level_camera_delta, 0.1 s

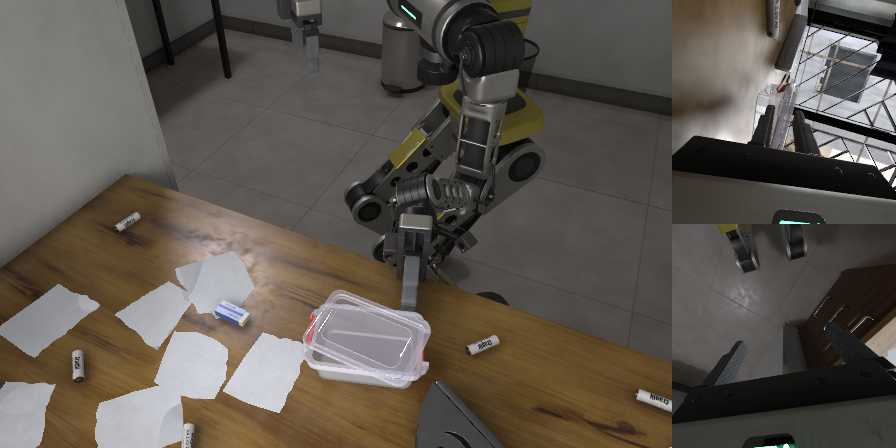R -74 453 1014, 0 100 0, 30 0 -95, 110. L 87 593 489, -16 17 -97, -3 -98 -17, 26. Camera 1007, -2 67 74, 100 3 0

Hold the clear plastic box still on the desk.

R500500500 L499500492
